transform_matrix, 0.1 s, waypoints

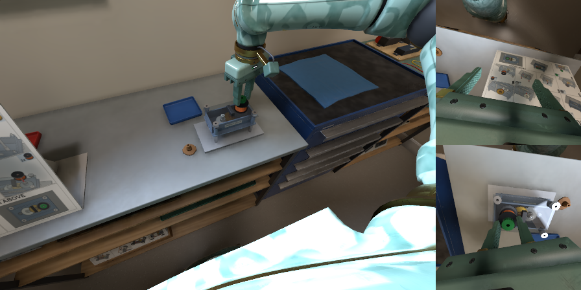R 512 -236 957, 0 0 -100, -34 94 0, 34. L 402 337 1106, 0 -1 -100, 1 100 -1, 110. Base. Head -21 55. Camera 169 -26 1278, 53 -21 -82, -36 -93 0
right matrix: -0.942 -0.336 0.000 0.512 -0.336 0.942 -0.004 -0.236 0.001 -0.004 -1.000 0.957; gripper: 0.034
left matrix: -1.000 0.009 0.001 0.402 0.009 1.000 -0.009 0.337 -0.001 -0.009 -1.000 1.106; gripper: 0.110
base: 0.000 0.000 0.000
head: -0.367 0.963

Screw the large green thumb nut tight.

right matrix: -0.462 -0.887 0.001 0.512 -0.887 0.462 -0.001 -0.236 0.001 -0.001 -1.000 0.956
left matrix: -1.000 -0.001 -0.001 0.402 -0.001 1.000 0.001 0.338 0.001 0.001 -1.000 1.106
base: 0.000 0.000 0.001
